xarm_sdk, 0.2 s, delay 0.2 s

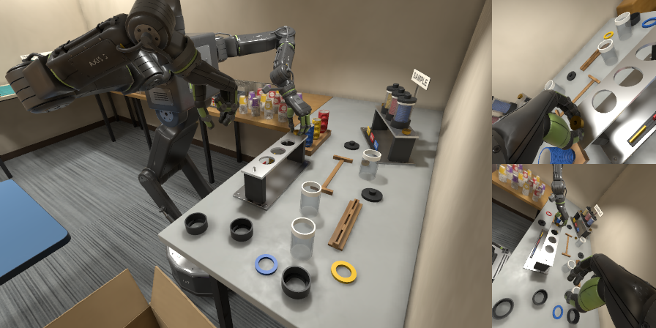R 402 -371 364, 0 0 -100, 46 89 0, 18, tips 15 30 124, 24 63 125, 6 63 125, -10 40 66, -21 39 60. L 458 97 148, 0 1 -100, -93 37 1, 22, tips 16 -28 124, 24 -65 125, 6 -66 126, -10 -40 59, -22 -41 54. Base. Camera 701 -810 573, -40 75 -53, 90 44 -6
right.set_servo_cartesian([402.1, -370.7, 363.8, -179.7, -0.1, 152.6])
right.set_gripper_position(157)
right.move_thumb(14.9, 30.4, 124.3)
right.move_index(24.0, 63.1, 124.9)
right.move_middle(6.2, 63.2, 125.1)
right.move_ring(-9.7, 39.9, 66.0)
right.move_little(-20.9, 39.4, 59.8)
left.set_servo_cartesian([457.8, 96.8, 147.7, 179.6, 0.4, -111.9])
left.set_gripper_position(196)
left.move_thumb(16.1, -28.1, 124.4)
left.move_index(23.6, -64.9, 125.0)
left.move_middle(6.1, -65.5, 125.5)
left.move_ring(-9.9, -40.2, 59.1)
left.move_little(-21.6, -40.5, 53.8)
base.move(0.0, 0.0, 0.0)

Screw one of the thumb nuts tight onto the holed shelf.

right.set_servo_cartesian([402.7, -371.2, 363.1, -179.7, -0.2, 152.6])
right.set_gripper_position(156)
right.move_thumb(14.8, 30.4, 123.8)
right.move_index(24.0, 62.9, 124.9)
right.move_middle(6.1, 63.0, 124.6)
right.move_ring(-9.7, 39.8, 66.0)
right.move_little(-20.7, 39.4, 59.9)
left.set_servo_cartesian([458.7, 95.1, 148.4, 180.2, -0.1, -143.8])
left.set_gripper_position(61)
left.move_thumb(15.9, -47.6, 117.9)
left.move_index(22.2, -57.6, 123.1)
left.move_middle(6.1, -56.2, 122.1)
left.move_ring(-9.9, -41.9, 55.9)
left.move_little(-21.7, -41.9, 51.2)
